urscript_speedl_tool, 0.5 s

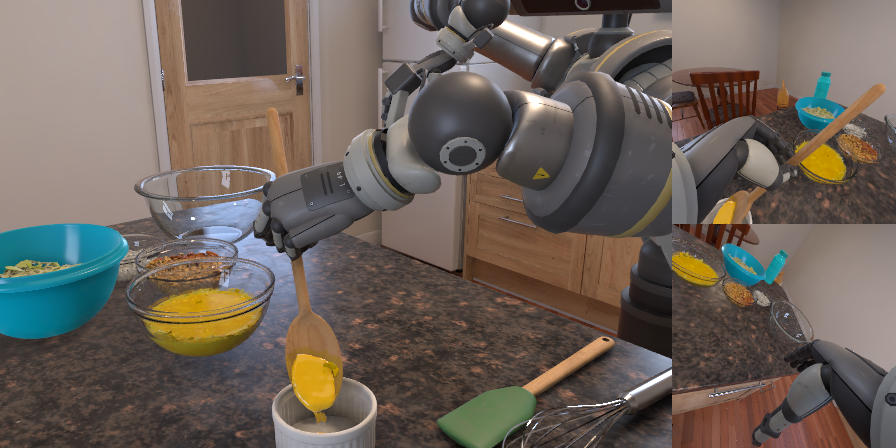R 131 151 1013, 0 100 0, -99 0 13, 81, tips 13 -10 103, 18 89 104, 3 90 105, -11 90 102, -24 88 86. L -45 180 552, -21 69 69, 96 1 29, 5, tips 12 -29 104, 20 -46 105, 5 -46 105, -8 -33 50, -17 -32 46. Camera 355, -1 30 95, 100 2 0

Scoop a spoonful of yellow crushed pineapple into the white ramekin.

speedl(in_tool([0.000, 0.000, 0.000, 0.00, 0.00, 0.00]), a=5) # right
rq_move(0) # right
set_thumb([0.000, 0.000, 0.000]) # right
set_index([0.000, 0.000, 0.000]) # right
set_middle([0.000, 0.000, 0.000]) # right
set_ring([0.000, 0.000, 0.000]) # right
set_little([0.000, 0.000, 0.000]) # right
speedl(in_tool([-0.036, -0.005, -0.091, 0.07, 0.68, -0.04]), a=5) # left
rq_move(255) # left
set_thumb([0.000, 0.000, 0.000]) # left
set_index([0.000, 0.000, 0.000]) # left
set_middle([0.000, 0.000, 0.000]) # left
set_ring([0.000, 0.000, 0.000]) # left
set_little([0.000, 0.000, 0.000]) # left
